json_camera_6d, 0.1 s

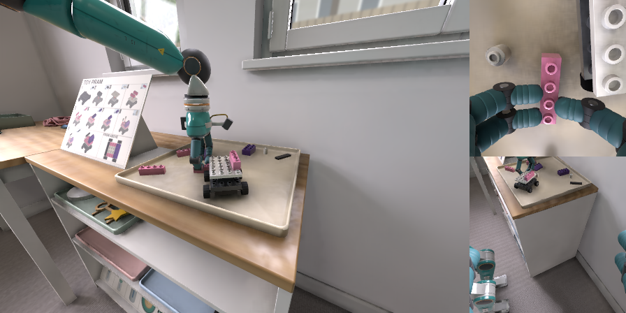R 402 -51 -97, -51 23 83, 78 -28 56, 126, tips 0 -75 146, 12 74 147, -12 74 147. L -88 27 426, 0 93 38, -6 38 -92, 9, tips 0 14 130, 12 -12 130, -12 -12 131. Base. Head 38 22. Camera 211, 0 -93 -37
{"right": {"position": [0.402, -0.051, -0.097], "rotation": [-0.356, -0.934, 0.037, 0.782, -0.276, 0.559], "gripper": 0.126, "thumb": [0.000, -0.075, 0.146], "index": [0.012, 0.074, 0.147], "middle": [-0.012, 0.074, 0.147]}, "left": {"position": [-0.088, 0.027, 0.426], "rotation": [0.998, 0.023, -0.052, -0.057, 0.377, -0.924], "gripper": 0.009, "thumb": [0.000, 0.014, 0.130], "index": [0.012, -0.012, 0.130], "middle": [-0.012, -0.012, 0.131]}, "base": [0.000, 0.000, 0.000], "head": [0.664, 0.384]}

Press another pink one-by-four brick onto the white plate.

{"right": {"position": [0.402, -0.051, -0.097], "rotation": [-0.356, -0.934, 0.037, 0.782, -0.276, 0.559], "gripper": 0.126, "thumb": [0.000, -0.075, 0.146], "index": [0.012, 0.074, 0.147], "middle": [-0.012, 0.074, 0.147]}, "left": {"position": [-0.088, 0.006, 0.418], "rotation": [1.000, -0.006, 0.020, 0.021, 0.386, -0.922], "gripper": 0.000, "thumb": [0.000, 0.004, 0.124], "index": [0.012, -0.003, 0.126], "middle": [-0.012, -0.003, 0.127]}, "base": [0.000, 0.000, 0.000], "head": [0.664, 0.384]}
